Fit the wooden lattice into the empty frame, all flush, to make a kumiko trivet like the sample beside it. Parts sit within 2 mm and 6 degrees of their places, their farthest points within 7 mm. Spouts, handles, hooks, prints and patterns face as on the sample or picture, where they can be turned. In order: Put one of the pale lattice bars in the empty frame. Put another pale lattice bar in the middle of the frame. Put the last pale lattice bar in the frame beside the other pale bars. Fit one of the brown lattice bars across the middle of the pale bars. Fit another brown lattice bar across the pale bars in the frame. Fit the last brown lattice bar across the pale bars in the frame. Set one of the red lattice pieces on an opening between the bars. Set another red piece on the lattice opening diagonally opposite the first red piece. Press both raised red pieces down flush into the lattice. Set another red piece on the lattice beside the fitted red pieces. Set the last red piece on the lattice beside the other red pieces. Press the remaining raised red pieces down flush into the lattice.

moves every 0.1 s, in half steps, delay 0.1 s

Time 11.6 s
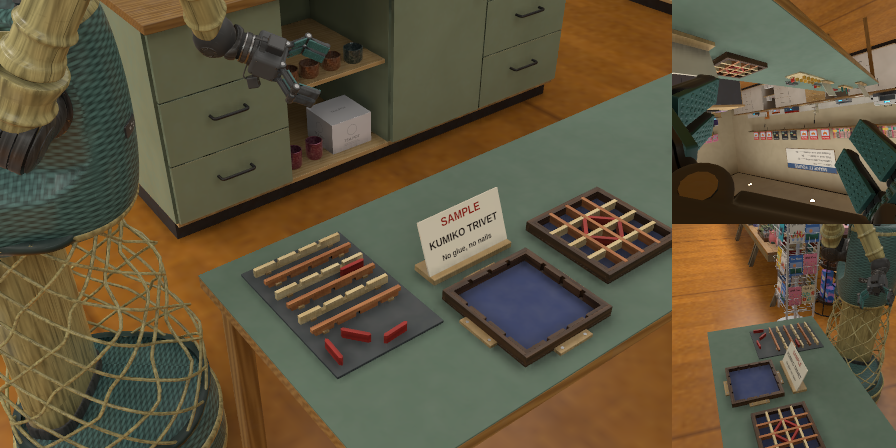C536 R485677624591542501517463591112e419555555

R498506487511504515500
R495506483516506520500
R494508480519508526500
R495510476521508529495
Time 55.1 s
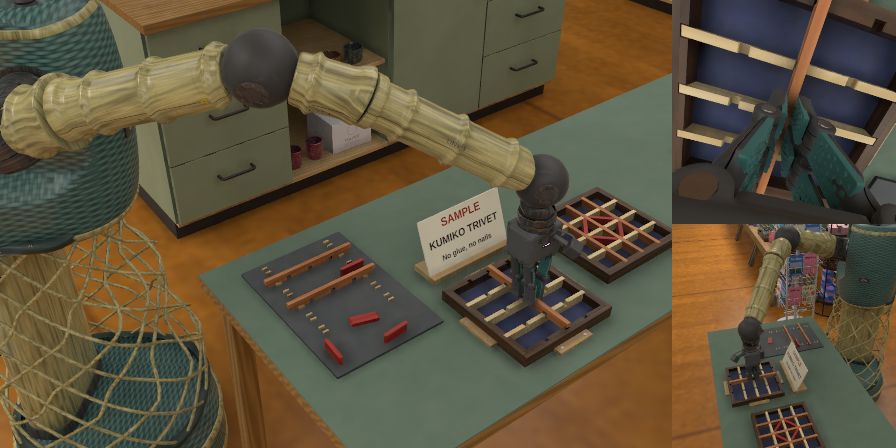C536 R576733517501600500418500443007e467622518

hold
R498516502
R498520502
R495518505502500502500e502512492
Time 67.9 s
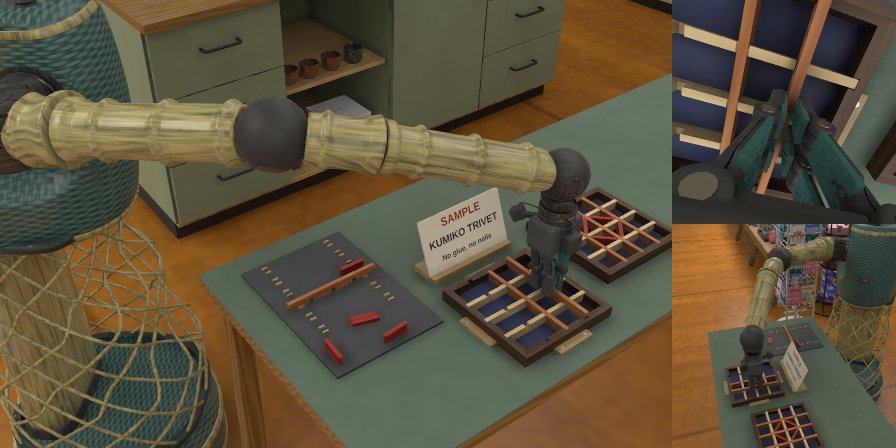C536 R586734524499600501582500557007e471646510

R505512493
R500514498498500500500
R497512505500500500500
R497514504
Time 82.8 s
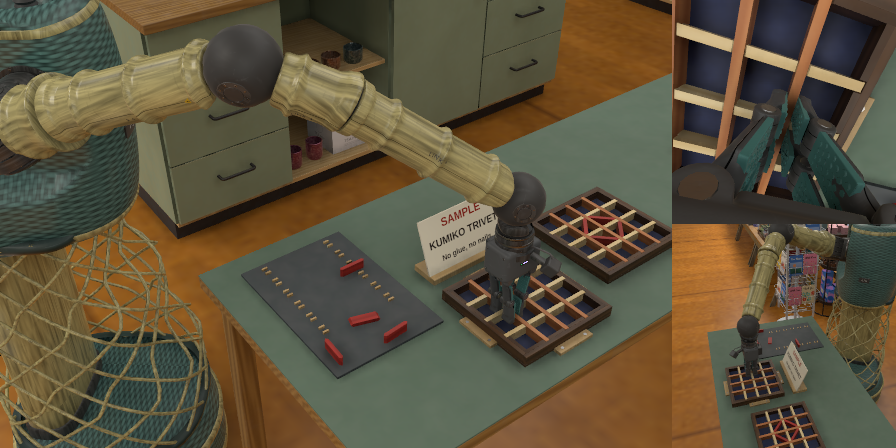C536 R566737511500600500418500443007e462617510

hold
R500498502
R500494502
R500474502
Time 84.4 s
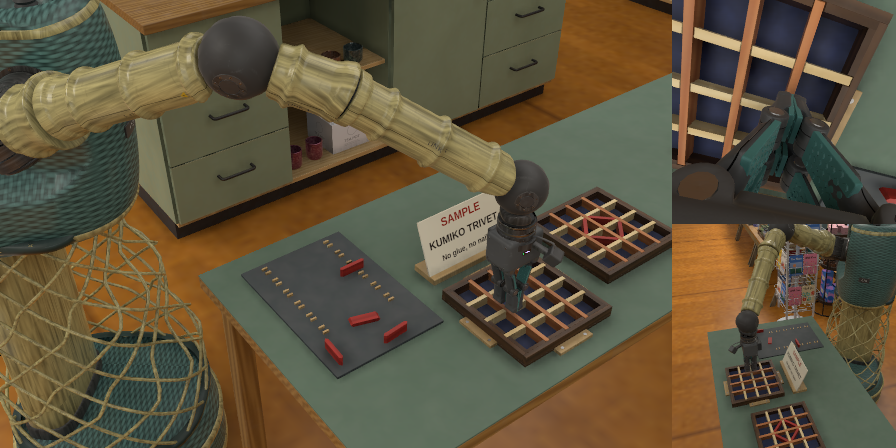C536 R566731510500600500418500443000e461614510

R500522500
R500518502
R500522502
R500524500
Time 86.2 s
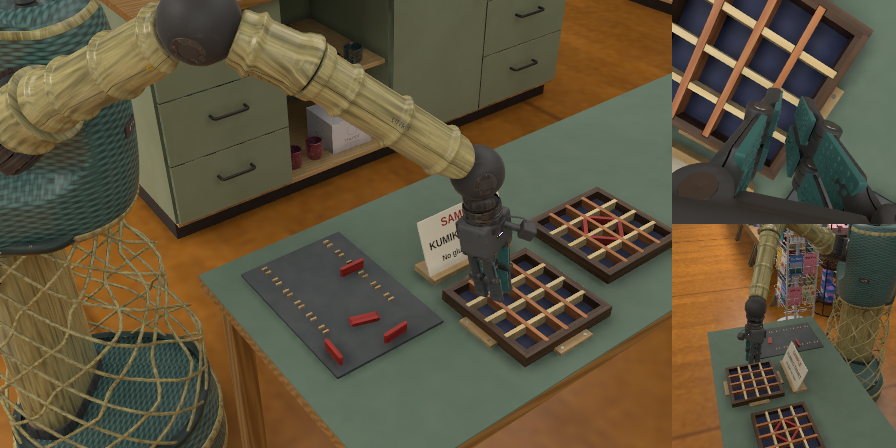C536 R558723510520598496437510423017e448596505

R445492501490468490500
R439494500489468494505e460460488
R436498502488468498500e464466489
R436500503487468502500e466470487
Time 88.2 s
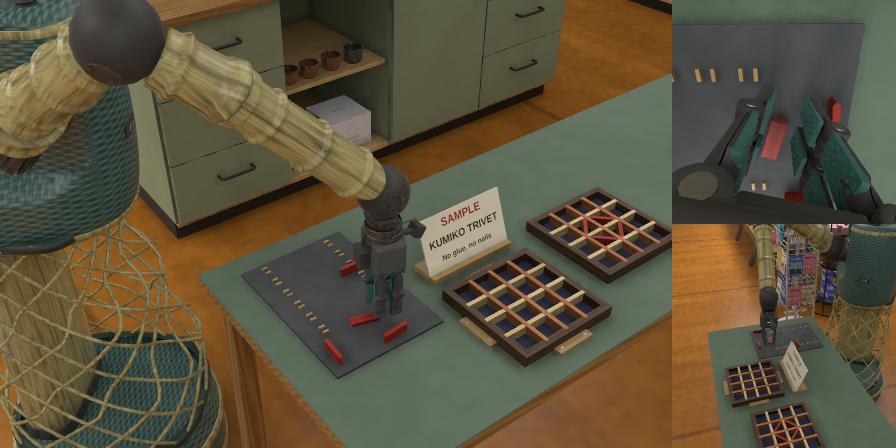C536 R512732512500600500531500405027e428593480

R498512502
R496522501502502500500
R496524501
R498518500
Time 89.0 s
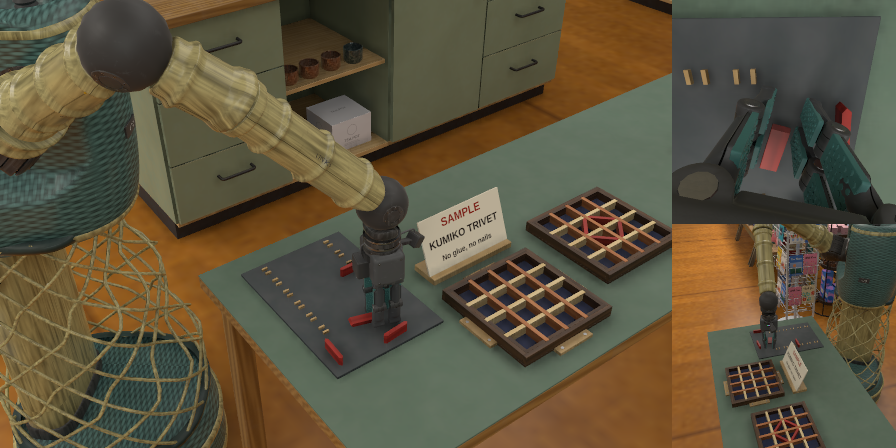C536 R512737512500600501530501405027e430595480

R500502500500500500473
hold
hold
hold
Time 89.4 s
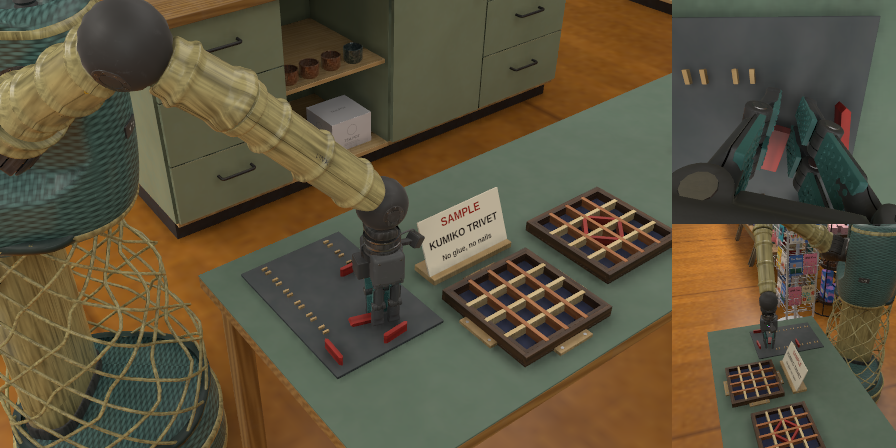C536 R512737512500600500530500405017e431595481

hold
R500500502500500500500
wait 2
R500484500
R500464500
R507444497504504501500e471488480
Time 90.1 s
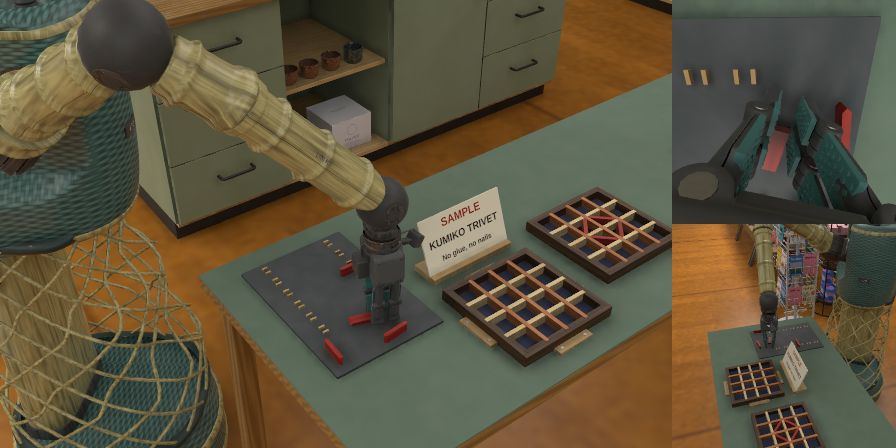C536 R512736512500600500530500405017e430594481

R514438493509510504500
R524446484515516505500
R533460480522520504500
R539474477524522505500
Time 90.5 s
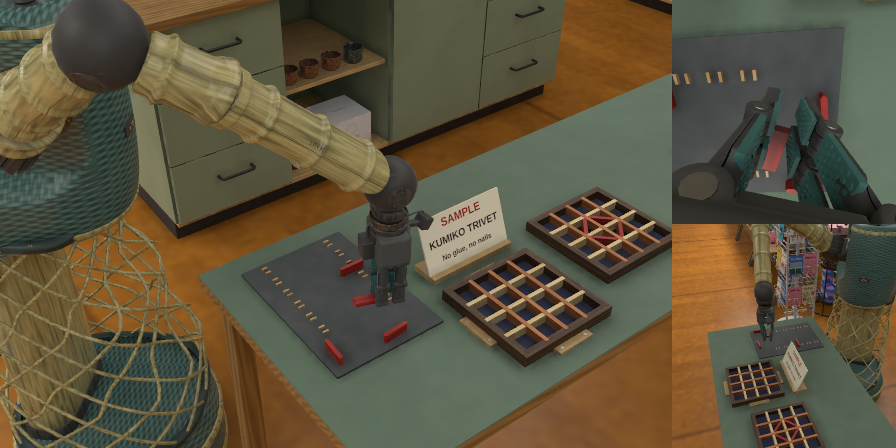C536 R515724510498600507523507403017e424593475

R540482475526524503500
R542488476526526501500
R540492475526526501500
R542494476525524499500
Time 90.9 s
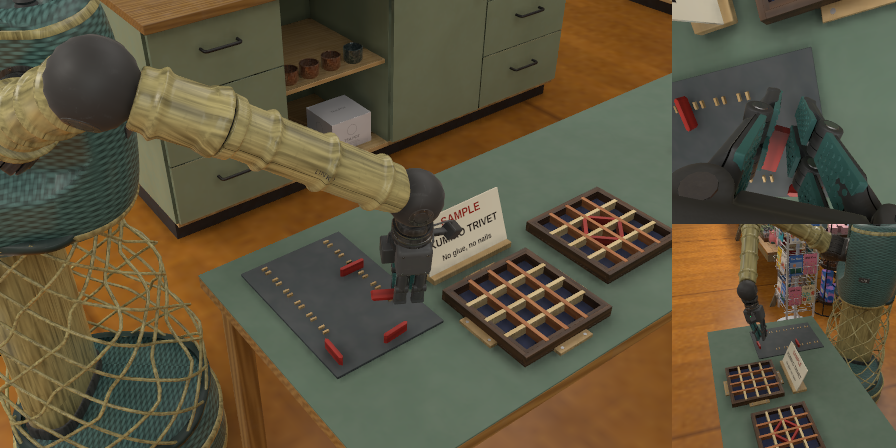C536 R523719505498597526505526404017e422603466

R540494475525524497500e491554462
R539494477525526497500
R540494475527526495500
R542494476525524495500
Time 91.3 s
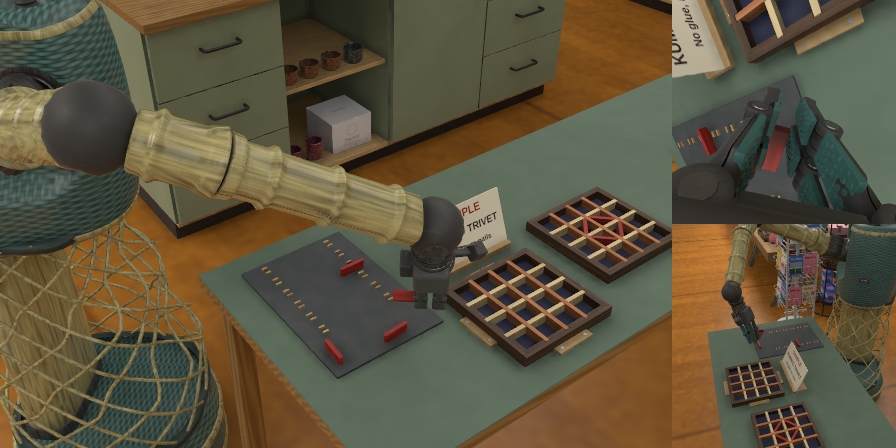C536 R532718499505590543488543411017e421613459

R542496476526524493500
R542494476524526491500
R540496475524526491500
R540496475524526491500
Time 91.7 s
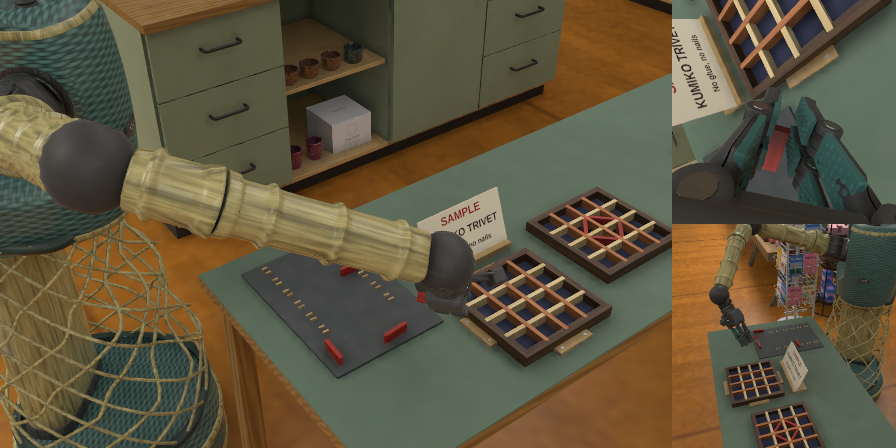C536 R541717493519580557475560424017e419623453

R542496476525526489500
R542494476523526486500
R542496476521526486500
R541496478522526484500
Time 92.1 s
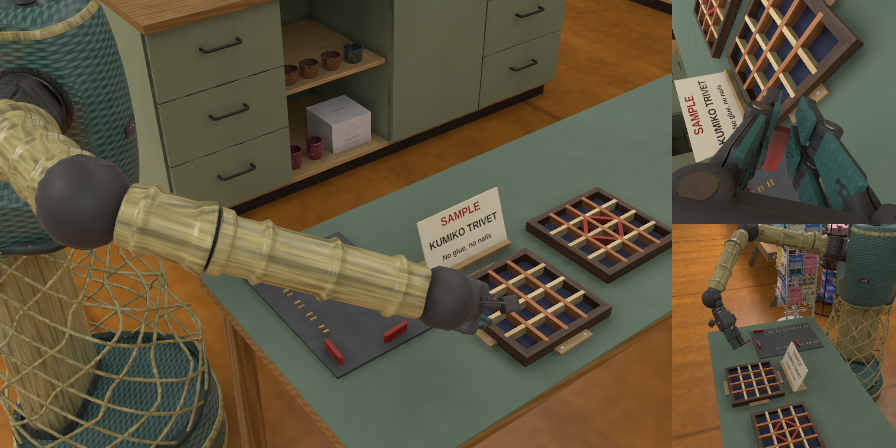C536 R551716488536567565467575442017e417633448

R541496478522526484500
R540498473520526482500
R540500473520526482500
R542504476520526482500
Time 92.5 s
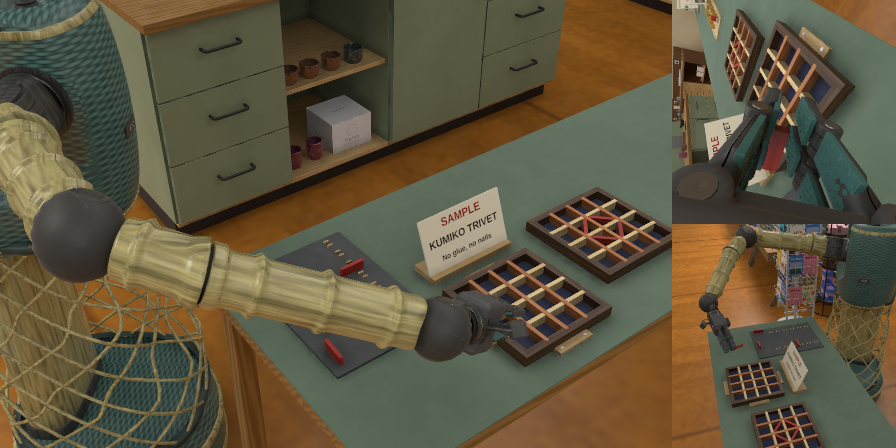C536 R561716481558549565468587463017e414646443

R541508478518524481500
R537522479514524480500
R533536480512522482500
R523552486509516485500
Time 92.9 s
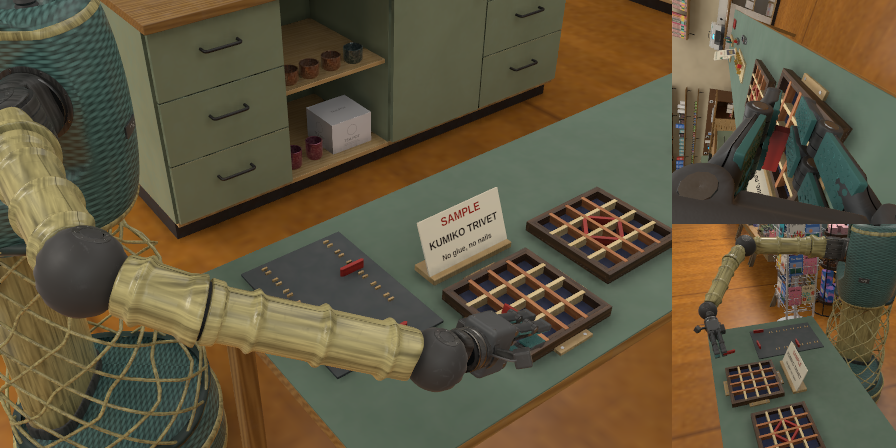C536 R569718476572534560474594479017e414656442

R514560493506508491500
R506550499503504496500
R501530504
R499512506
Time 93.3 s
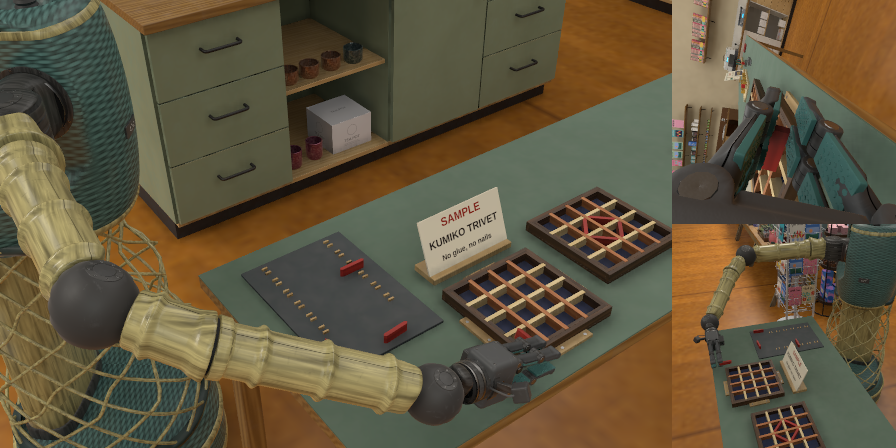C536 R572729473579526556479597486017e415668442

hold
hold
hold
hold
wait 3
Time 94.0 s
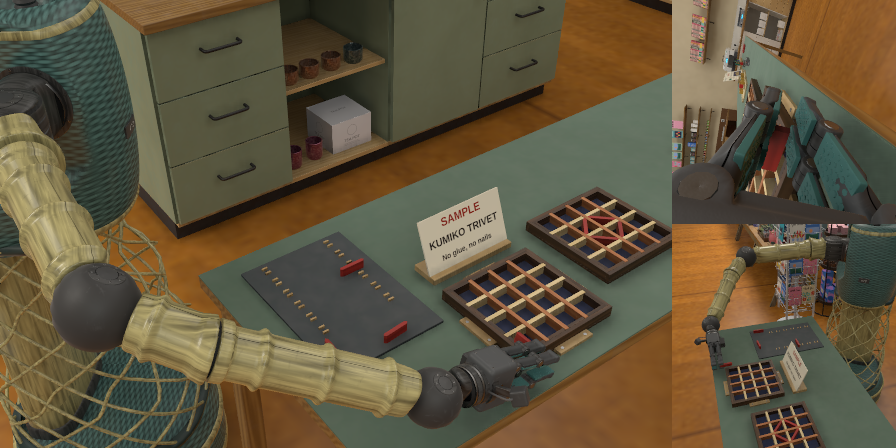C536 R572731474579526555479597485017e415669442

R501502504
R503508507
R503510505
R502508502500500498500
R500504502
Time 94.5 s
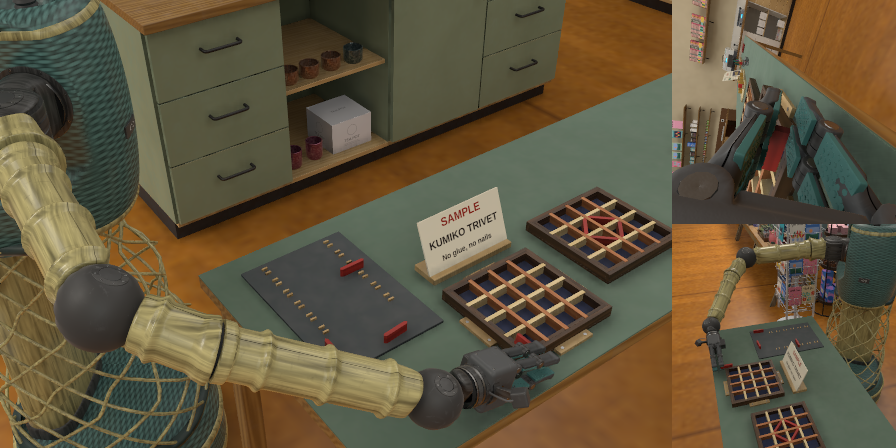C536 R573733474579526555478597485017e416670443

R500504502
hold
hold
hold
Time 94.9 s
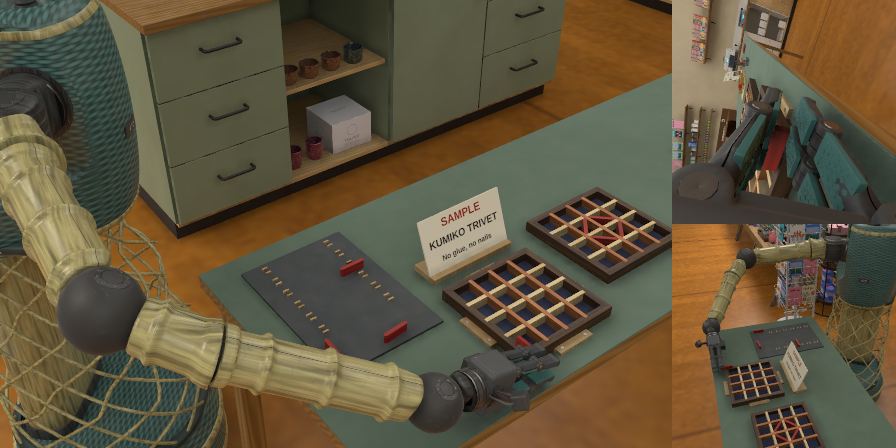C536 R573734474579525555479597486017e416671443

R498498502500500500510
R498498502500500500504
R500498502
hold
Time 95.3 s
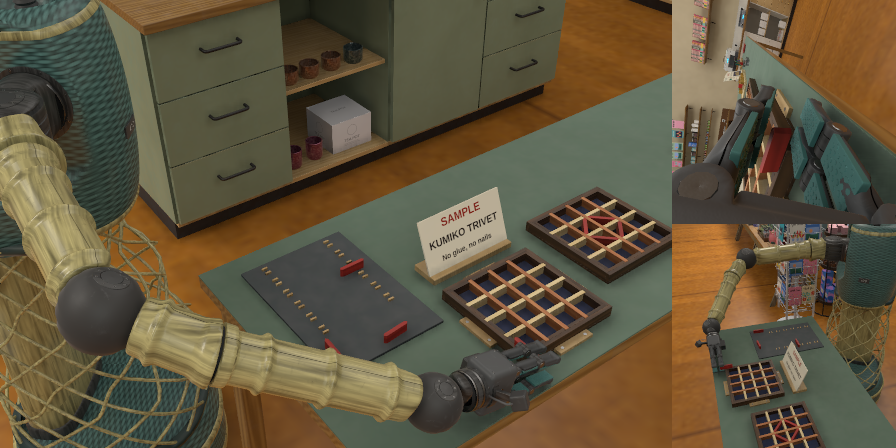C536 R573734474579525555479597486026e416671443

hold
hold
hold
hold
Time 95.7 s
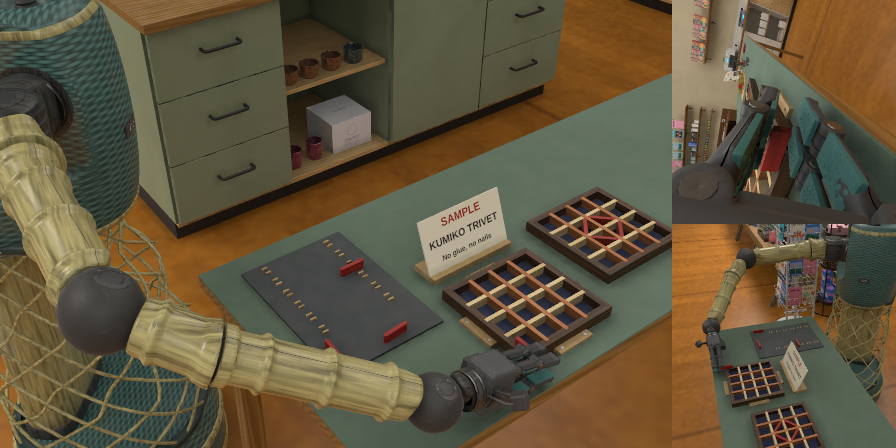C536 R573734474579525555479597486021e416671443

hold
hold
R500498502500500500505
hold
hold
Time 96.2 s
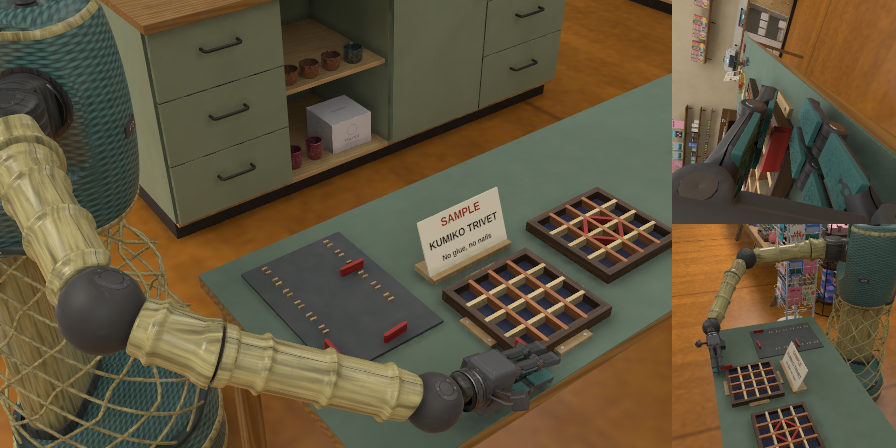C536 R573734474579525555479597486026e416671443

hold
R493498496
R485498493
R478494487
R476488485
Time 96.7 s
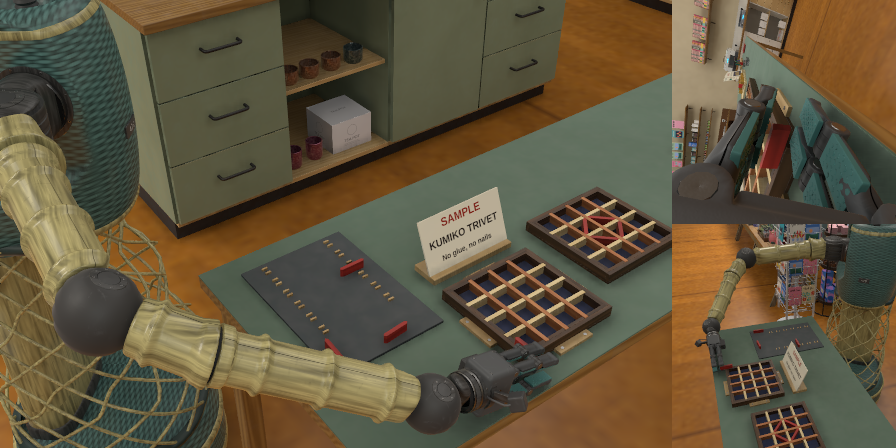C536 R571734473579525555479597486026e415671442

R478468485
R484450491
R491448496497500504500
R497458504492500509500e495462497
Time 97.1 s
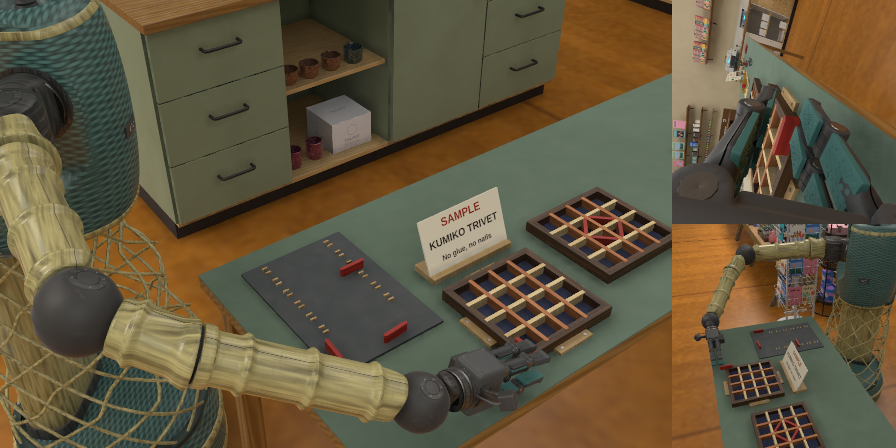C536 R567728470580525555479597486026e409667439

R502466509489500514500e507452504
R504472513486500520500e518432512
R503480515483500525500
R503488515480500529500
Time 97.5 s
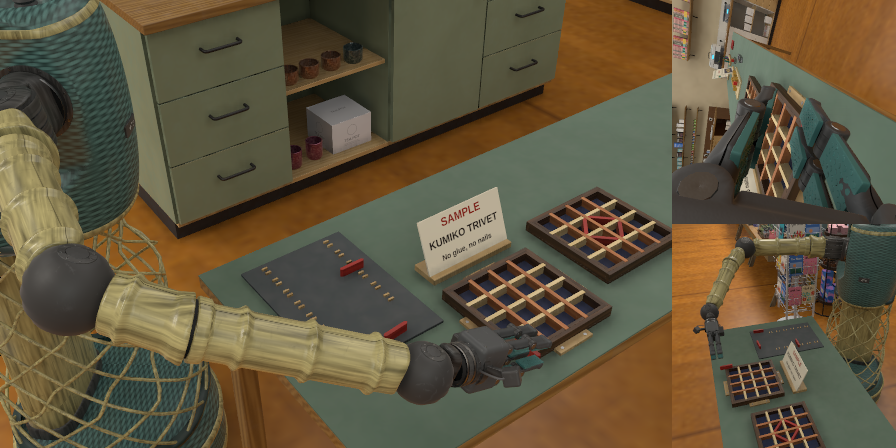C536 R567721471576537553470593479026e410656440

R505492515480500531500
R505494513480500531500
R504496513478500530500
R504496513478500530500
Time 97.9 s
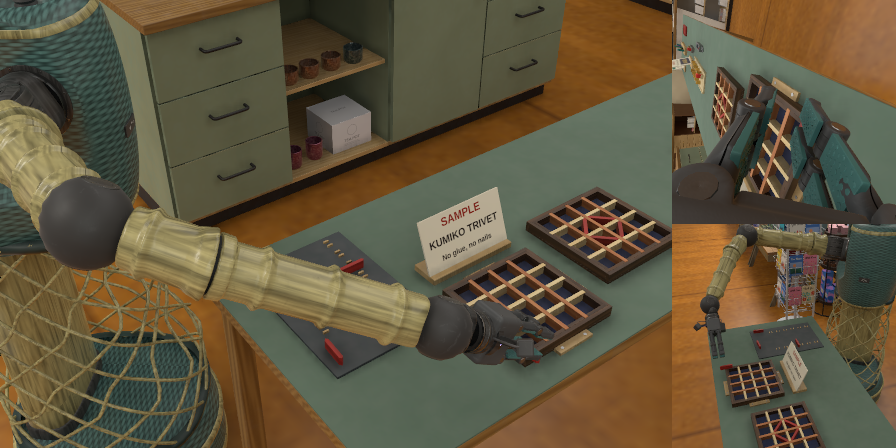C536 R568719474566559546451581466026e419636448

R503496515478500530500
R503498515478500530500
R503498515478500530500
R505498515479500533500
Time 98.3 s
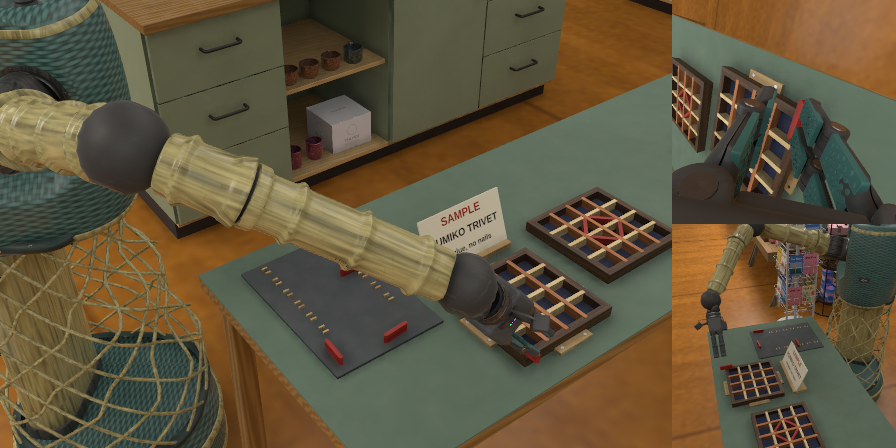C536 R568719476551579535436562455026e431619464

R505498517479500533500
R505500517478500530500
R503500517478500530500
R503502517480500531500
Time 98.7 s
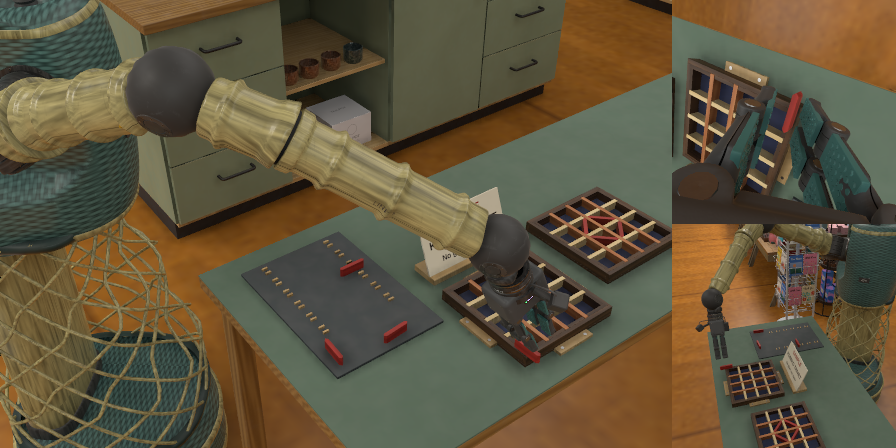C536 R569718479531592522424538447026e444611483

R504504519480500531500
R504510519480500531497
R503518517483500525500
R502532513486500518500
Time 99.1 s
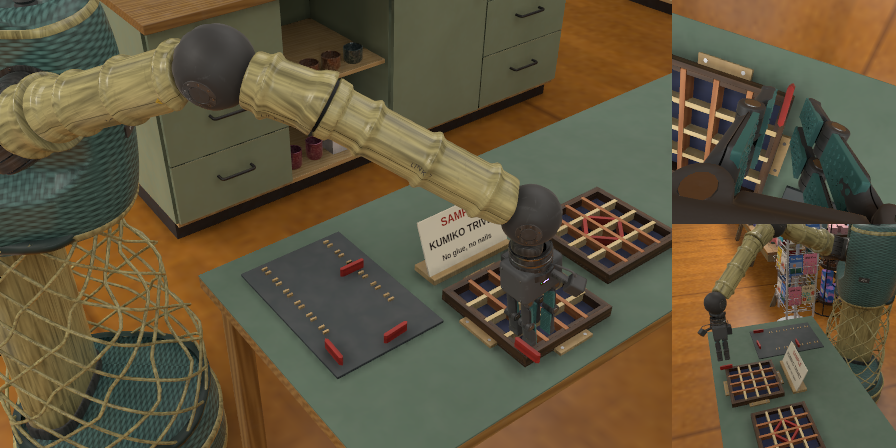C536 R570719481510599507418512444026e456612500

R501532506492500511500
R501524504497500505500
R500512502
hold
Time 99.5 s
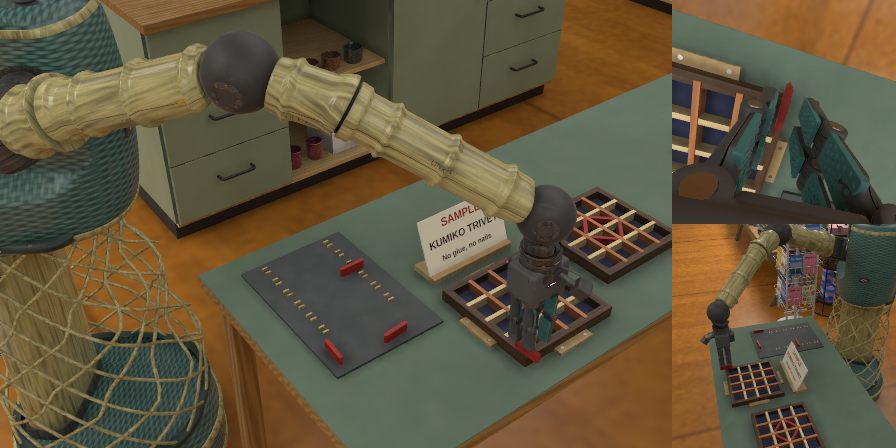C536 R570725483501600500418501443023e462618506

R498498502
hold
R500500502
R500510502498496502500
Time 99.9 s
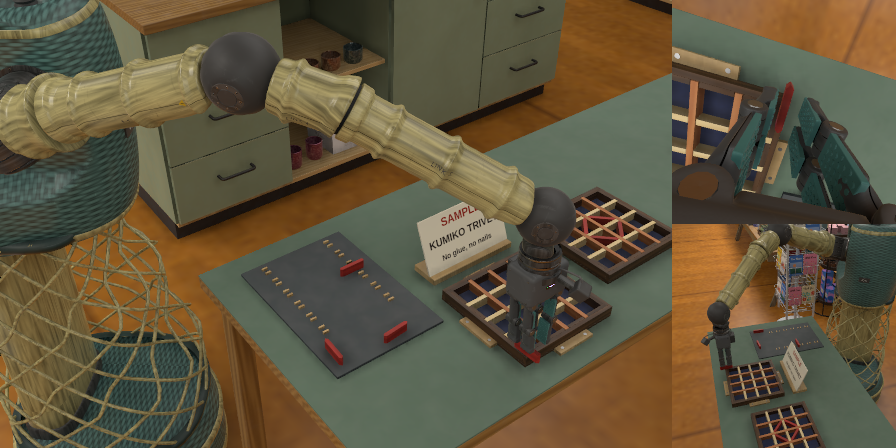C536 R570725483501600500418501443023e462618507

R500520502498494502500
R502526502
R500526502
R500518502
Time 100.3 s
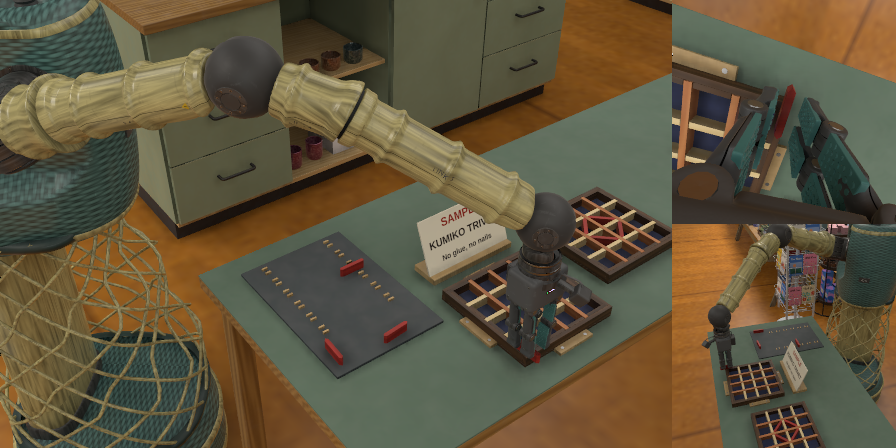C536 R570729483500600500419500441023e463620507

R500506502
R500500502
R498498500500500500477
hold
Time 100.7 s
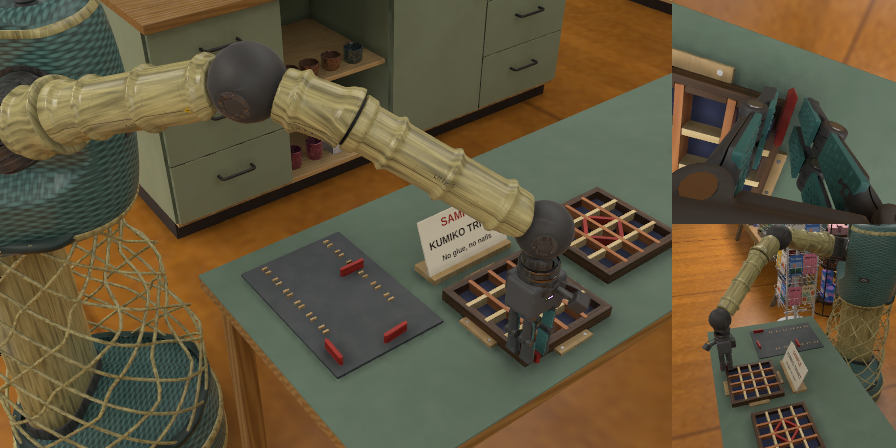C536 R570732483500600500419500441023e463622507

R500500500
Re497504493
hold
hold
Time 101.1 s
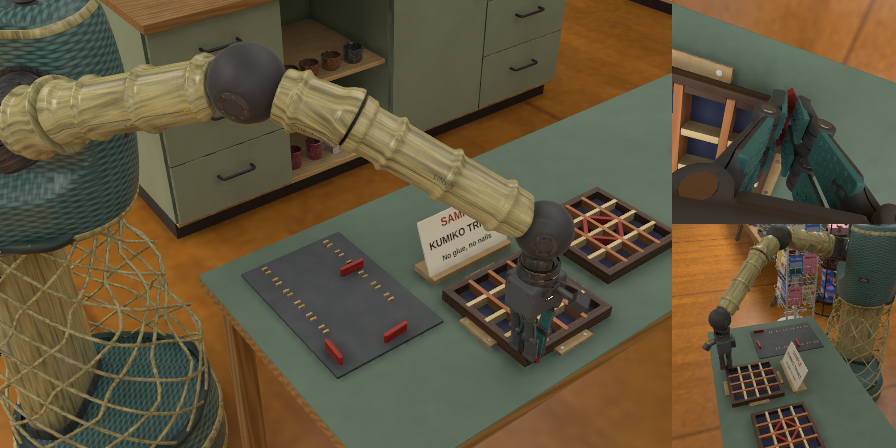C536 R570732483500600500419500441007e463622506

hold
R500484502
R499466504500498500500
R502456513500492498500
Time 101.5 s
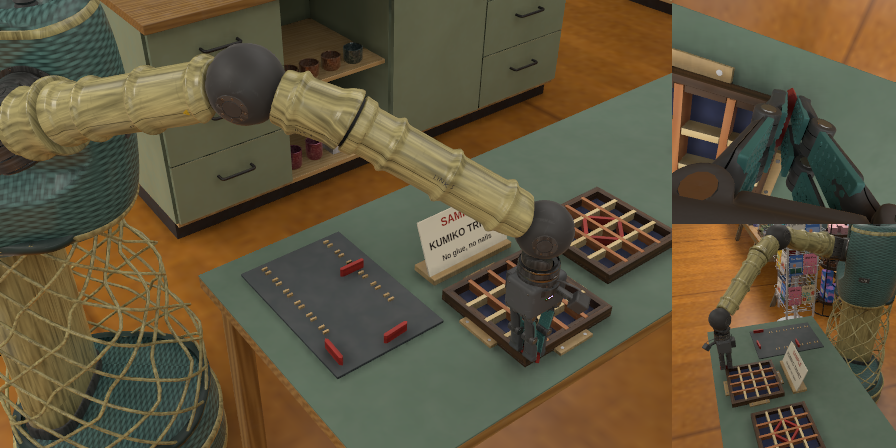C536 R570731483500600500419500441007e463622506

R503460525500482498500
R507470544498474498500
R511478559498468498500
R512488572497466495500
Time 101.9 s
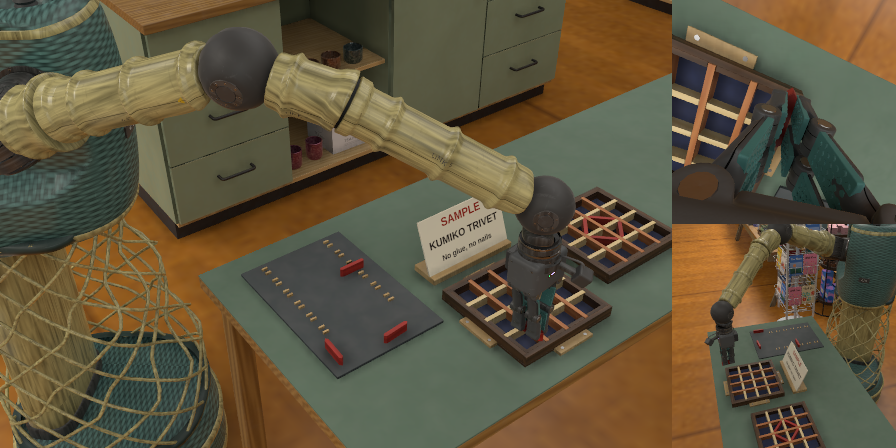C536 R571722490502600499429501429007e461615509

R512494582497464493500
R514500584497464493500
R514506584497466495500
R514516584497466495500e509502524
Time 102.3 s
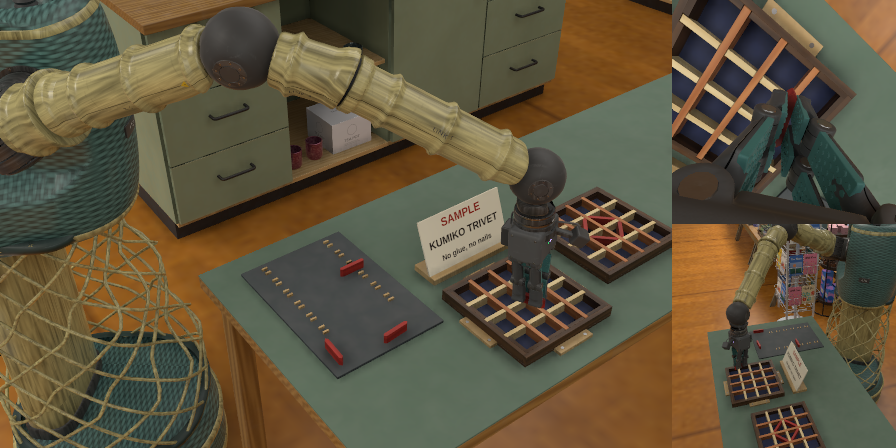C536 R574721505506600498448502415007e462611514

R513520576497464495500e512508521
R511526566499466496500e511510518
R508526551499472496500e512512513
R504522531498480498500
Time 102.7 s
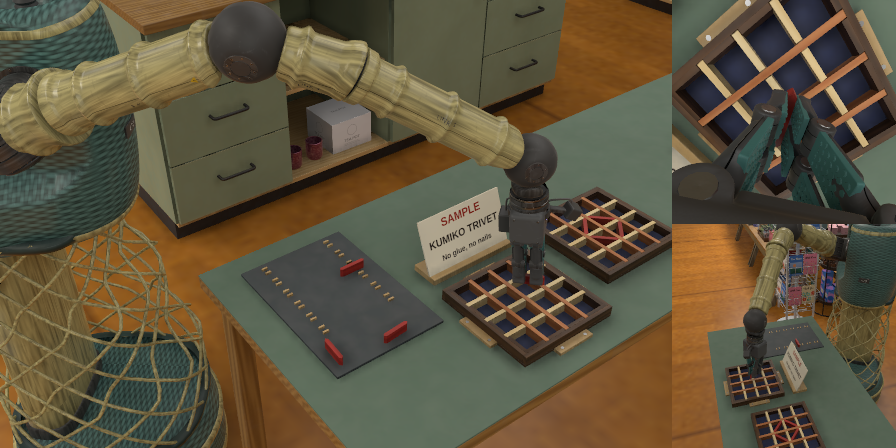C536 R577725521509600498472501404007e464612520

R503512517498488500500
R500506508500494500500
hold
hold
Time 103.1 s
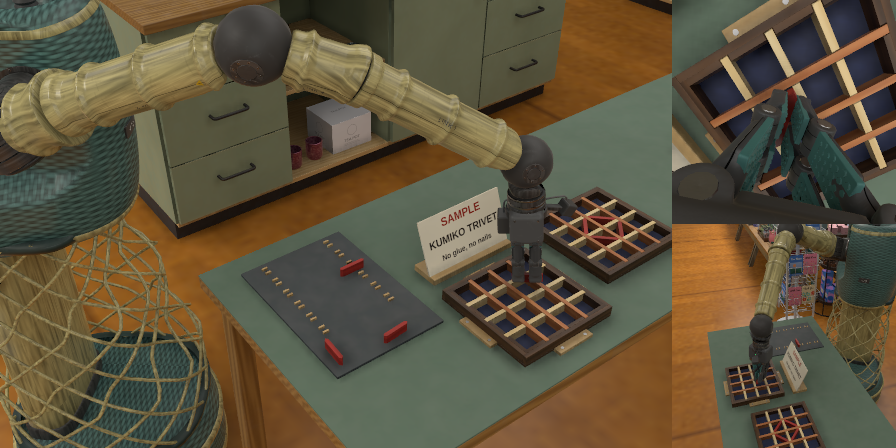C536 R577729526510599498482500402007e465614521

R500498500
hold
hold
R500500500
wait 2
R498500500
hold
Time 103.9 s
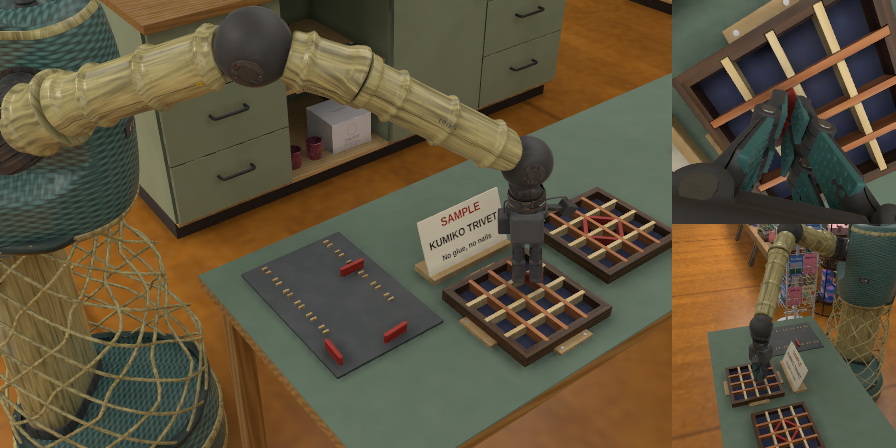C536 R578729526510599499482500402007e465614521

hold
R500504500
R500510500498500500500
R500512500
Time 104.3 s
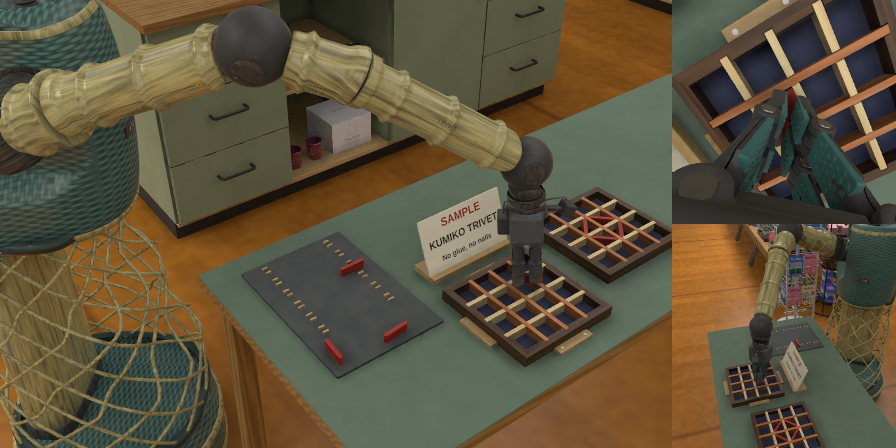C536 R577730526510599499482500402007e465615521

R500508502
R498504502
R495502503502500502500
R498504502502500509500
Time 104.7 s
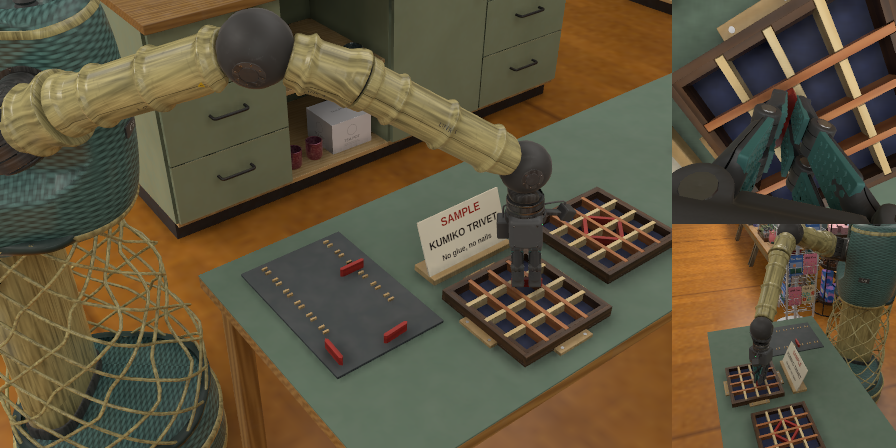C536 R577732526510599498482500402007e466615521

R502506500503500517500
R504506501501500515500
R502508500500500508500
R500508500
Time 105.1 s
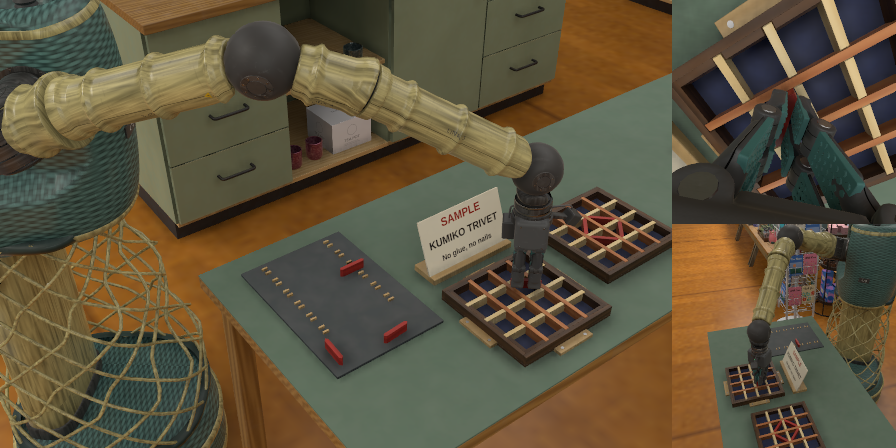C536 R578733526501600499482500402007e468621522

R500514500
hold
hold
hold
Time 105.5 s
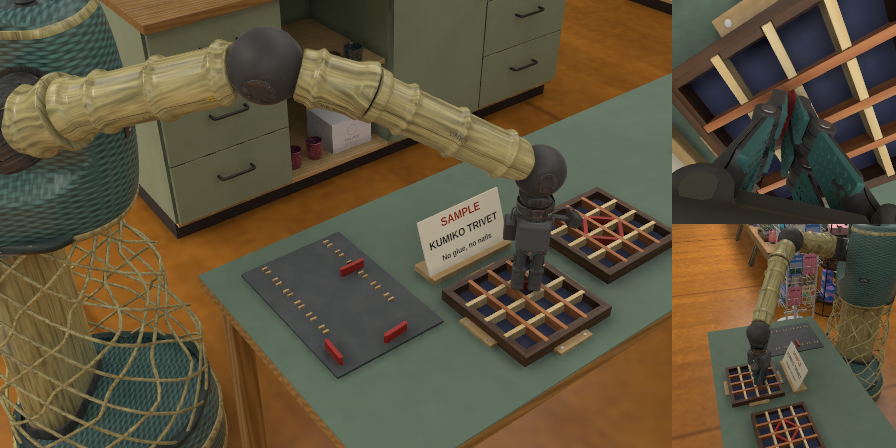C536 R578733526500600500482500402007e469623522

R500504500
R500500500500500500513
hold
hold
hold
